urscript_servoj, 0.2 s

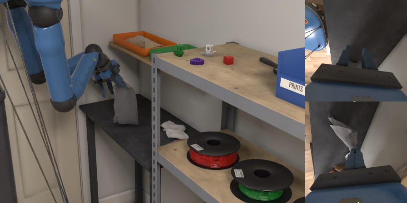R joints -43 6 113 -24 -88 98, 491 41 230, 62 2 -79, 69 47 55, 4. L joints 9 5 100 10 -94 -98, 509 246 113, 21 -14 -97, 98 0 21, 36. Torso joints 737. Base. Camera -367 -1725 899, 47 81 -36, 86 -50 0
servoj([-0.7447, 0.1074, 1.9673, -0.4157, -1.5390, 1.7146]) # right
rq_move(243) # right
servoj([0.1576, 0.0933, 1.7390, 0.1694, -1.6425, -1.7099]) # left
rq_move(158) # left
set_torso([0.737])
set_base([0.000, 0.000, 0.0000])

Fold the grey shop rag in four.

servoj([-0.7771, 0.0882, 2.0020, -0.4727, -1.5273, 1.8730]) # right
rq_move(249) # right
